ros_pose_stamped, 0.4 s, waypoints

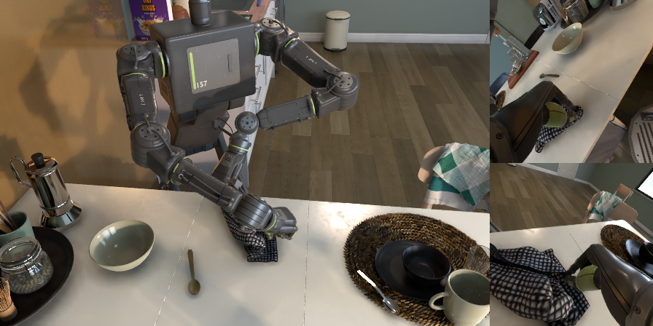R 509 -34 28, -26 -2 -97, -9 100 0, 0, tips 15 39 125, 16 53 126, 6 44 67, -10 40 60, -21 40 54. L 311 -86 48, 0 0 -100, -46 89 0, 0, tips 15 -41 125, 16 -55 126, 6 -45 63, -10 -43 56, -22 -41 51. Camera 1182 -425 814, -74 35 -58, 45 89 -4
right_pose: {position: {x: 0.5090, y: -0.0337, z: 0.0284}, orientation: {x: 0.043, y: -0.991, z: 0.004, w: 0.129}}
right_gripper: {position: 0.0000}
right_thumb: {thumb_x: 0.0152, thumb_y: 0.0388, thumb_z: 0.1253}
right_index: {index_x: 0.0162, index_y: 0.0535, index_z: 0.1262}
right_middle: {middle_x: 0.0064, middle_y: 0.0435, middle_z: 0.0669}
right_ring: {ring_x: -0.0096, ring_y: 0.0400, ring_z: 0.0596}
right_little: {little_x: -0.0212, little_y: 0.0399, little_z: 0.0539}
left_pose: {position: {x: 0.3107, y: -0.0863, z: 0.0484}, orientation: {x: -0.237, y: 0.971, z: 0.000, w: 0.001}}
left_gripper: {position: 0.0000}
left_thumb: {thumb_x: 0.0150, thumb_y: -0.0415, thumb_z: 0.1250}
left_index: {index_x: 0.0162, index_y: -0.0550, index_z: 0.1265}
left_middle: {middle_x: 0.0063, middle_y: -0.0448, middle_z: 0.0625}
left_ring: {ring_x: -0.0100, ring_y: -0.0432, ring_z: 0.0559}
left_little: {little_x: -0.0219, little_y: -0.0415, little_z: 0.0507}

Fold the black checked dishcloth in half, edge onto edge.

right_pose: {position: {x: 0.5090, y: -0.0338, z: 0.0584}, orientation: {x: 0.002, y: -0.995, z: 0.002, w: 0.101}}
right_gripper: {position: 0.0003}
right_thumb: {thumb_x: 0.0200, thumb_y: 0.0789, thumb_z: 0.1036}
right_index: {index_x: 0.0250, index_y: 0.0138, index_z: 0.1025}
right_middle: {middle_x: 0.0064, middle_y: 0.0445, middle_z: 0.0631}
right_ring: {ring_x: -0.0106, ring_y: 0.0417, ring_z: 0.0560}
right_little: {little_x: -0.0212, little_y: 0.0410, little_z: 0.0513}
left_pose: {position: {x: 0.3108, y: -0.0866, z: 0.0484}, orientation: {x: -0.237, y: 0.971, z: 0.001, w: 0.001}}
left_thumb: {thumb_x: 0.0200, thumb_y: -0.0805, thumb_z: 0.1027}
left_index: {index_x: 0.0250, index_y: -0.0143, index_z: 0.1018}
left_middle: {middle_x: 0.0063, middle_y: -0.0448, middle_z: 0.0624}
left_ring: {ring_x: -0.0102, ring_y: -0.0435, ring_z: 0.0557}
left_little: {little_x: -0.0214, little_y: -0.0411, little_z: 0.0513}
